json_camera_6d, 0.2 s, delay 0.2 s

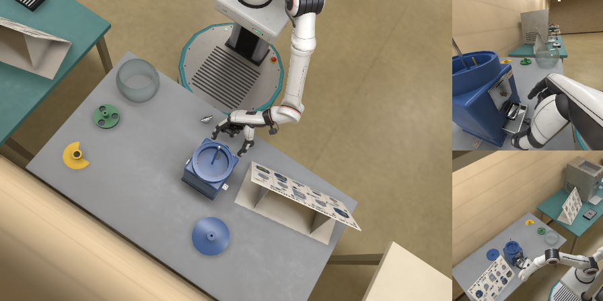R 7 -26 1530, -44 72 54, -84 -54 4, 69, tips 22 5 177, 22 128 178, 9 62 105, -14 58 93, -30 57 83. Base. Camera 2263, 14 -28 -95
{"arm": {"position": [0.007, -0.026, 1.530], "rotation": [-0.324, 0.437, -0.839, -0.838, -0.544, 0.040], "gripper": 0.069, "thumb": [0.022, 0.005, 0.177], "index": [0.022, 0.128, 0.178], "middle": [0.009, 0.062, 0.105], "ring": [-0.014, 0.058, 0.093], "little": [-0.030, 0.057, 0.083]}, "base": [0.000, 0.000, 0.000]}

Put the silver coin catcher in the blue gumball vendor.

{"arm": {"position": [0.016, -0.039, 1.553], "rotation": [-0.280, 0.364, -0.888, -0.838, -0.543, 0.042], "gripper": 0.046, "thumb": [0.022, 0.021, 0.177], "index": [0.022, 0.110, 0.178], "middle": [0.009, 0.062, 0.105], "ring": [-0.014, 0.057, 0.094], "little": [-0.030, 0.056, 0.085]}, "base": [0.000, 0.000, 0.000]}
